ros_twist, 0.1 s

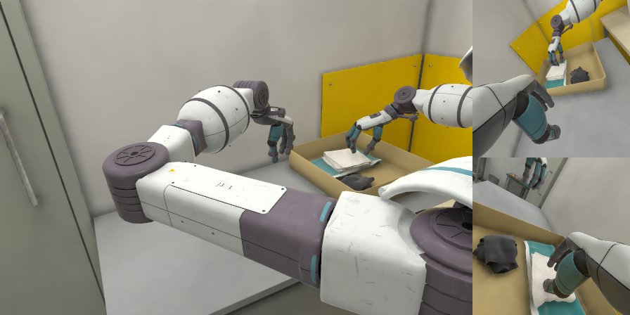R 860 -410 91, 11 21 -97, 49 84 24, 30, tips 22 33 153, 30 83 154, 6 83 154. L 781 6 220, 0 0 -100, -47 88 0, 46, tips 21 -25 153, 29 -91 154, 6 -91 154. Base. Camera -85 524 704, 83 -35 -44, -42 -90 -8

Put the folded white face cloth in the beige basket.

right_twist: {linear: {x: 0.014, y: -0.034, z: 0.011}, angular: {x: -0.10, y: 0.07, z: 0.53}}
right_gripper: {position: 0.045}
right_thumb: {thumb_x: 0.000, thumb_y: -0.033, thumb_z: 0.000}
right_index: {index_x: 0.000, index_y: 0.033, index_z: 0.000}
right_middle: {middle_x: 0.000, middle_y: 0.032, middle_z: 0.000}
left_twist: {linear: {x: 0.000, y: 0.000, z: 0.000}, angular: {x: 0.00, y: 0.00, z: 0.00}}
left_gripper: {position: 0.046}
left_thumb: {thumb_x: 0.000, thumb_y: 0.000, thumb_z: 0.000}
left_index: {index_x: 0.000, index_y: 0.000, index_z: 0.000}
left_middle: {middle_x: 0.000, middle_y: 0.000, middle_z: 0.000}
cmd_vel: {linear: {x: 0.000, y: 0.000}, angular: {z: 0.00}}
